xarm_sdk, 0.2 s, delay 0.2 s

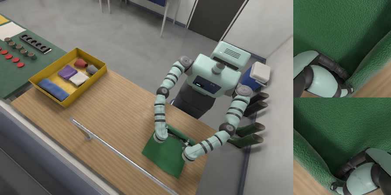R 515 -88 844, -94 1 -34, 34 0 -94, 4, tips 13 31 104, 18 48 105, 4 47 105. L 517 90 844, -94 1 -34, -34 1 94, 5, tips 13 -31 105, 18 -48 105, 3 -48 105. Base. Camera 940 -118 1832, -48 -21 -85, -53 84 10
right.set_servo_cartesian([514.9, -88.2, 844.5, -109.7, 0.0, 89.7])
right.set_gripper_position(42)
right.move_thumb(12.6, 30.8, 104.3)
right.move_index(17.5, 48.0, 105.0)
right.move_middle(3.7, 46.7, 104.8)
left.set_servo_cartesian([516.8, 90.0, 844.4, 109.7, -0.1, -90.9])
left.set_gripper_position(50)
left.move_thumb(12.6, -30.7, 104.6)
left.move_index(17.9, -48.0, 105.2)
left.move_middle(3.3, -48.0, 105.5)
base.move(0.0, 0.0, 0.0)

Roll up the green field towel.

right.set_servo_cartesian([522.6, -88.7, 838.9, -116.4, 0.0, 89.7])
right.set_gripper_position(0)
right.move_thumb(13.7, 41.0, 101.3)
right.move_index(17.1, 41.0, 102.5)
right.move_middle(3.2, 44.1, 104.1)
left.set_servo_cartesian([523.8, 90.3, 839.1, 115.8, 0.0, -90.9])
left.set_gripper_position(0)
left.move_thumb(12.6, -33.5, 103.6)
left.move_index(17.9, -46.1, 105.2)
left.move_middle(3.4, -46.0, 105.1)
